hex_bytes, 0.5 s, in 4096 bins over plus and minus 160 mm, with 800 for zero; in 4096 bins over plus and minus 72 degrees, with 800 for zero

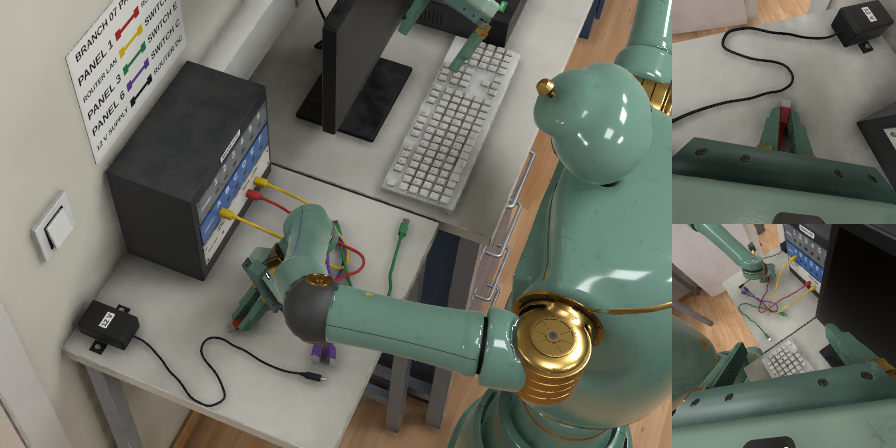R 172 1219 1260, -55 67 -50, -67 0 74, 110. L -145 1511 894, -56 75 -35, -52 1 85, 13. Base. Camera 1526, 1 81 59, 100 -1 0

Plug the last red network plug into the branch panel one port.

80080080080080080000094785E5FE7A7801866FF2800800800
